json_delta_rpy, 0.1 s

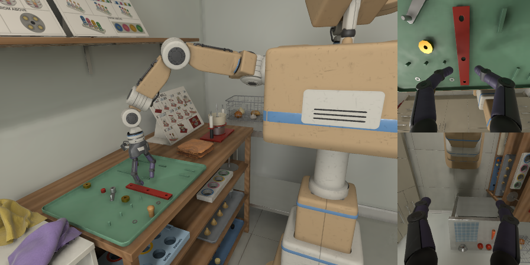R 283 14 329, 0 0 -100, 0 100 0, 126, tips 0 -74 146, 0 74 147. L -259 605 64, 0 -14 -99, 100 -1 0, 42, tips 0 29 146, 0 -29 146. Base. Camera -885 27 518, 83 46 -33, 47 -88 -5

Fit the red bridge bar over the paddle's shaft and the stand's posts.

{"left": {"position": {"x": 0.2, "y": 0.1, "z": -9.7}}}
